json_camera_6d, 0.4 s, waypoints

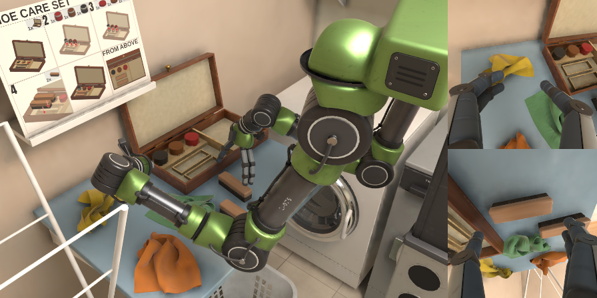R 29 63 1350, -21 90 38, 59 43 -68, 126, tips 0 -75 146, 12 74 146, -12 74 147. L -266 69 1207, -34 16 93, 88 -31 37, 59, tips 0 39 146, 12 -38 146, -12 -37 146. Base. Camera 1815, -1 -81 -59
{"right": {"position": [0.029, 0.063, 1.350], "rotation": [0.776, -0.077, 0.626, 0.593, 0.426, -0.683], "gripper": 0.126, "thumb": [0.000, -0.075, 0.146], "index": [0.012, 0.074, 0.146], "middle": [-0.012, 0.074, 0.147]}, "left": {"position": [-0.266, 0.069, 1.207], "rotation": [-0.344, -0.939, 0.034, 0.877, -0.308, 0.369], "gripper": 0.059, "thumb": [0.000, 0.039, 0.146], "index": [0.012, -0.038, 0.146], "middle": [-0.012, -0.037, 0.146]}, "base": [0.000, 0.000, 0.000]}

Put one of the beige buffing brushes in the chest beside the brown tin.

{"right": {"position": [0.038, 0.101, 1.379], "rotation": [0.735, -0.194, 0.649, 0.658, 0.433, -0.616], "gripper": 0.126, "thumb": [0.000, -0.075, 0.146], "index": [0.012, 0.074, 0.146], "middle": [-0.012, 0.074, 0.147]}, "left": {"position": [-0.266, 0.069, 1.207], "rotation": [-0.343, -0.939, 0.034, 0.877, -0.308, 0.369], "gripper": 0.059, "thumb": [0.000, 0.039, 0.146], "index": [0.012, -0.038, 0.146], "middle": [-0.012, -0.037, 0.146]}, "base": [0.000, 0.000, 0.000]}
